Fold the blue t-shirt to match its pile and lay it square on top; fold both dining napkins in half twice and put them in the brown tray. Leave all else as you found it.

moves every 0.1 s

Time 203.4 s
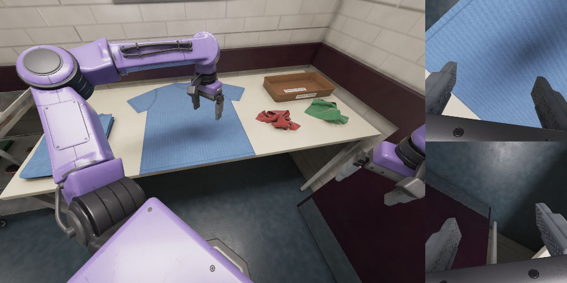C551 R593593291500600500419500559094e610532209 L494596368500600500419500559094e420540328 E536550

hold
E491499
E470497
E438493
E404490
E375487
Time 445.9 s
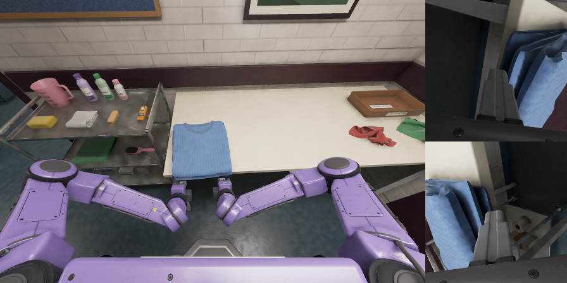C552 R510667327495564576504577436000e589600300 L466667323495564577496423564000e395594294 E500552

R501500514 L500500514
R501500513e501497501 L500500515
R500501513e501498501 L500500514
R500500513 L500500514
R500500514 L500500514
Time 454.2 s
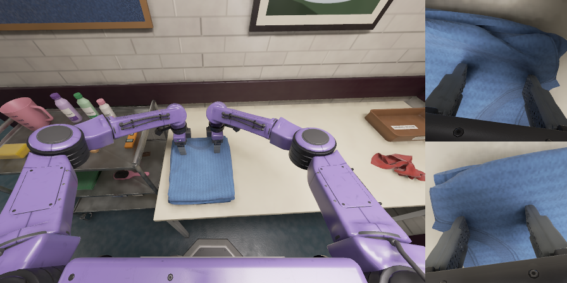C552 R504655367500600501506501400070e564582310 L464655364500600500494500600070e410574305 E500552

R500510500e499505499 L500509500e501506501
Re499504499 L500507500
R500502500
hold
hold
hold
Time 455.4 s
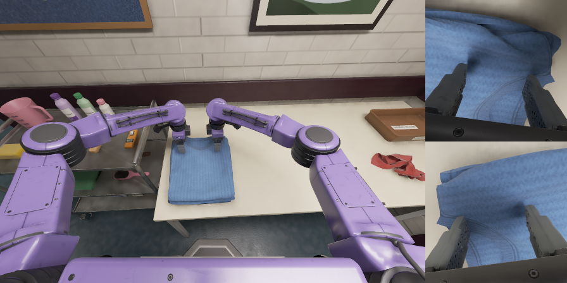C552 R504649367500600501506501400070e565580310 L463649364500600500494500600070e408572305 E500552

R511473492 L491473491
R519476486 L483476484
R523480481 L479480478
R518488484 L484488482
R509495492 L492495491
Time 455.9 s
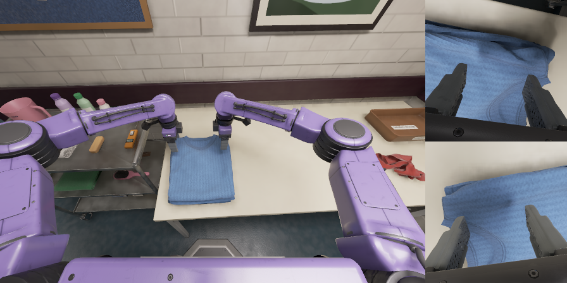C552 R511640362500600501506501400070e577572309 L457640358500600501494499600070e399565299 E500552

hold
L500501501
hold
hold
hold
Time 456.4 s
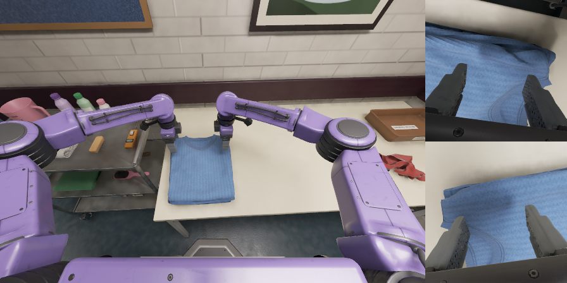C552 R512639361500600500506500400070e577572309 L456639357500600500494500600070e399565299 E500552

R500499499
R500499499 L500500499
hold
hold
hold
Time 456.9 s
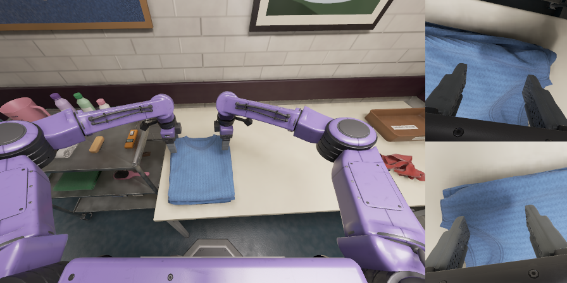C552 R512639360500600500506500400070e578572309 L456639357500600500494500600070e398565299 E500552

hold
hold
R515495487500507500474e521498494 L495495488500493500473
R530490474500514500500 L490490476500485500500
R541486464500519500500 L486486467500480500500e475489479
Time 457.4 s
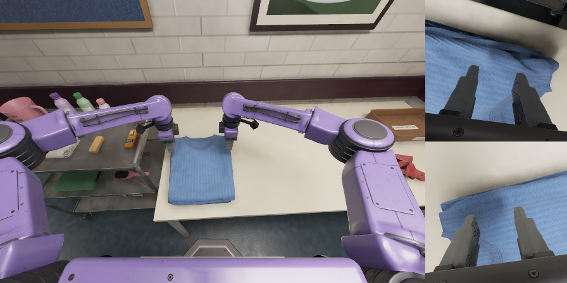C552 R519637354500600501495501400044e584571306 L454637351500600500483500599043e396563296 E500552

R542485462500520500500 L487485465500480500500e476490478
R542486462499521500500 L486486465500480500500e477491477
R541487464499521500500 L486487467499480500500e478491476
R542487464499521500500 L486487467499479500500e479491475
R542487463499520500500 L486486466499479500500e480493474
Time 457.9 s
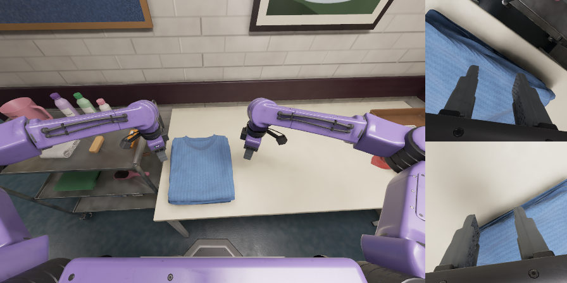C552 R538630338500600501463501407044e606564294 L447631336500600501452499588043e384559285 E500552

R543486462499520500500 L487485465499479500500e480495473
R542487462499521500500 L486486465499480500500e481498472
R542487463499521500500 L486486466499480500500e481501471
R539488466499519499500 L487488468499481500500e483503472
R527491476499513499500 L491491478499487500500e489500480
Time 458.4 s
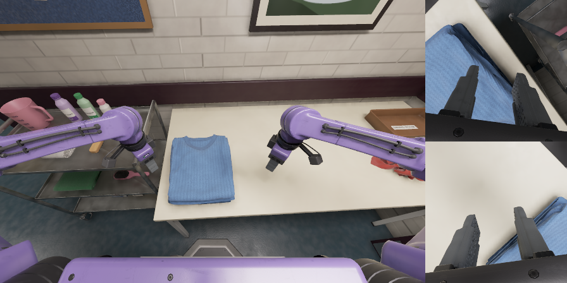C552 R557624322500600501436501423044e623563274 L441625321501600501427500569043e375558272 E500552

Le496499491
L499499498500498501500
L500501501
hold
hold
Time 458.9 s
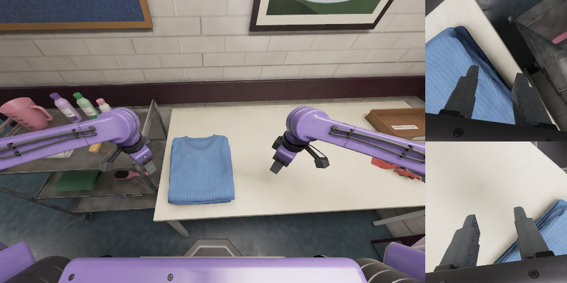C552 R558624320500600500434500425044e625564270 L441624319500600501425499566043e374558269 E500552

hold
B500500498
B500500494
B500500487
L500500500 B500500479
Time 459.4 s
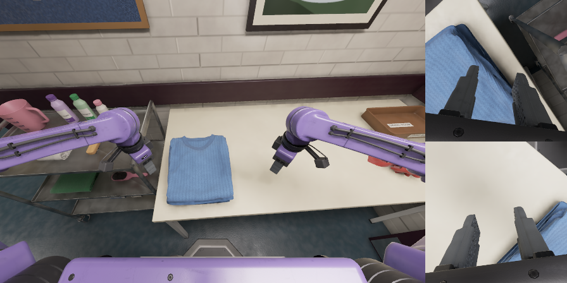C552 R558624320500600500434500425044e626564270 L441624320500600501425499566043e374558269 E500552

R501500499 B500500472
L501500500 B500500465
B500500459
R501500500 B500500452
B500500447
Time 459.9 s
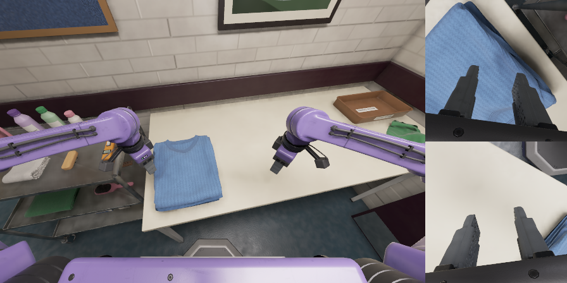C552 R558624320500600500434500425044e626564270 L441624320500600501425499566043e374558270 E500552

L501499500 B500500441
B500500436
B500500431
B500500427
R500500499500501500500 B500500424
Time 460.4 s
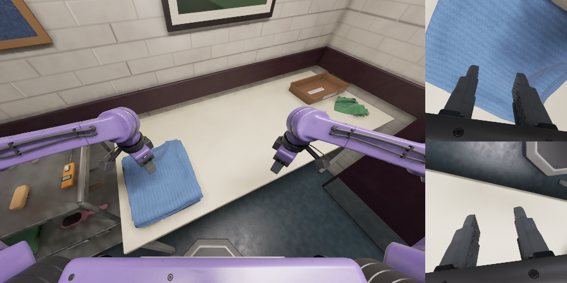C552 R559624320500600500434500425044e626564270 L441624320500600500425499566043e374558270 E500552

L501500500 B500500420
L501500500500501500500 B500500417
R501500500 B500500415
B500500414
B500500412
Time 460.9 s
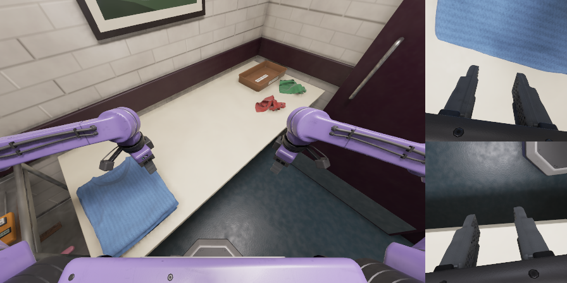C552 R559624320500600500433500426044e624564273 L441624320500600500426500567043e373557266 E500552

B500500411
B500500412
B500500413
B500500414
B500500416
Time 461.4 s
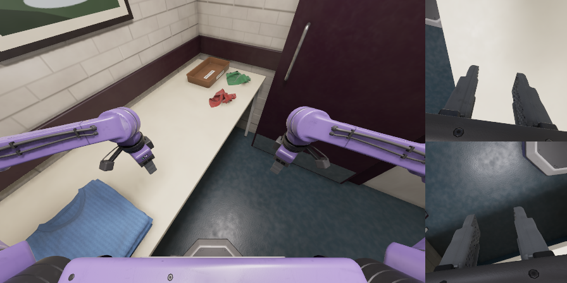C552 R559624320500600500433500426044e626564269 L441624320500600500426500567043e374557270 E500552

B500500419
B500500422
B500500425
B500500429
B500500434
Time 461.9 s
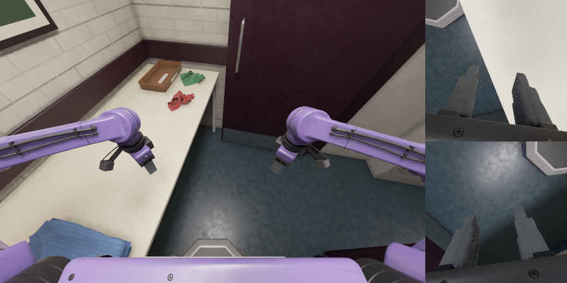C552 R559624320500600500433500426044e624564272 L441624320500600500426499567043e373557267 E500552

B500500439
L499500500 B500500445
R499499500 B500500451
B500500457
L499500499 B500500463
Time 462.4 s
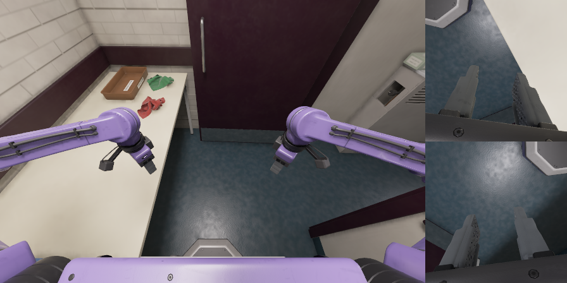C552 R559624320500600500433500426044e625564271 L441624320500600500426499567043e374558268 E500552

R499500500 B500500470
B500500477
R499500500500499500500 L499500500500499500500 B500500484
R499500500 B500500491
L499500500 B501500497
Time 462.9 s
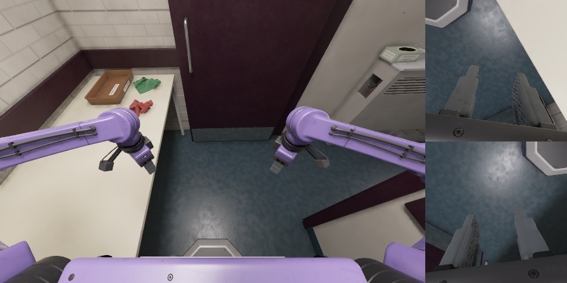C552 R558624320500600500434500425044e625564270 L441624320500600500425499566043e374558270 E500552

B506500500
B513500500
B521500500
B528500500
L500501502 B535500500
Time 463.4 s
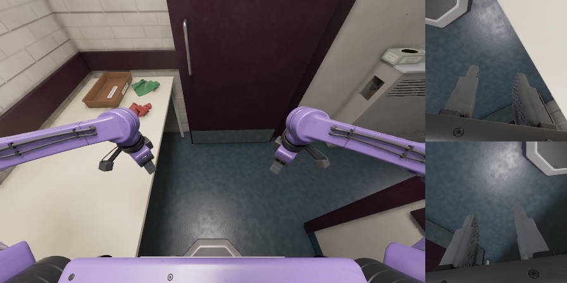C552 R558624320500600501434501425044e625564268 L441624320500600501425499566043e374558268 E500552

B541500500
B547500500
B553500500
B558500500
R500501502 B563500500
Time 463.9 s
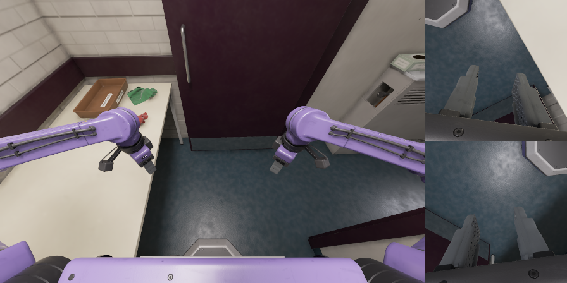C552 R558624320500600500434500425044e625564267 L441624320500600501425499566043e374558267 E500552

B567500500
B570500500
B572500500
B574500500
B575500499
